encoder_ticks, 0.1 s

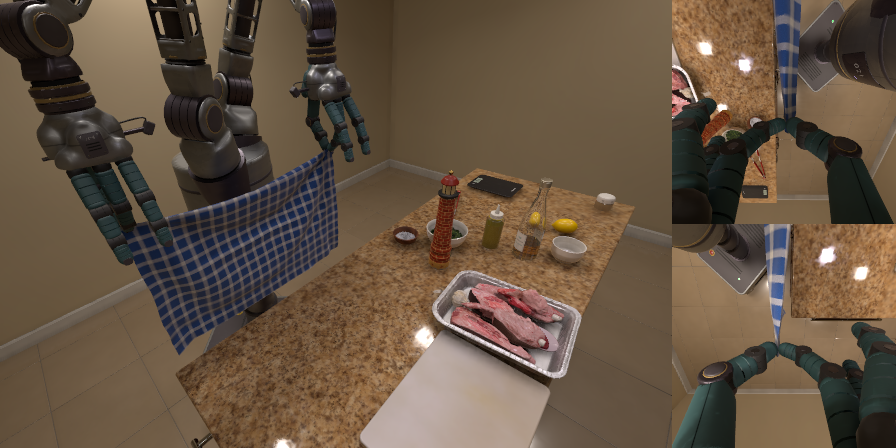R joints 106 -23 5 134 8 50 -60, -10 -577 1343, 0 0 -100, 71 -70 0, 0, tips 0 -26 230, 37 124 232, 0 2 232, -37 124 232. L joints -40 25 7 117 -21 55 17, 411 -141 1345, 0 1 -100, -71 70 0, 0, tips 0 18 232, 37 -124 232, 0 -9 235, -37 -124 232. Torso joints 324. Camera 466 -1155 1679, -4 84 -53, 100 1 -6
3254,1783,2105,3570,2136,2614,1360,0,0,-26,230,37,124,232,0,2,232,-37,124,232,1591,2329,2132,3380,1812,2678,2244,0,0,18,232,37,-124,232,0,-9,235,-37,-124,232,324

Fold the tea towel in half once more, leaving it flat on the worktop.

3254,1783,2105,3570,2136,2614,1360,0,0,-12,225,37,125,232,0,-18,222,-37,124,232,1592,2329,2132,3380,1812,2678,2244,0,0,0,224,37,-124,232,0,18,221,-37,-124,233,324
